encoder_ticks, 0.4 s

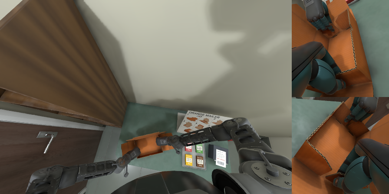R joints 26 45 -112 97 -28 -19 41, 144 -123 859, 17 -5 -98, 4 100 -5, 0, tips 16 38 123, 17 49 125, 7 45 63, -11 43 55. L joints 20 42 -112 96 -48 -28 73, 101 92 857, 9 -1 -100, -31 95 -3, 0, tips 12 -40 124, 17 -50 125, 6 -45 63, -10 -43 56. Torso joints 671. Base. Head -12 69. Camera 215 -12 1809, 35 -8 -93, -21 -98 0
2346,2561,778,3153,1728,1829,2517,0,16,38,123,17,49,125,7,45,63,-11,43,55,2272,2527,777,3138,1503,1734,2877,0,12,-40,124,17,-50,125,6,-45,63,-10,-43,56,671,0,0,2048,1911,2831

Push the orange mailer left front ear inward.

2343,2558,781,3146,1725,1830,2518,0,18,68,109,24,21,108,7,45,63,-10,43,56,2267,2521,783,3123,1494,1739,2884,0,22,-70,109,23,-23,109,6,-45,63,-10,-43,55,671,0,0,2048,1910,2831
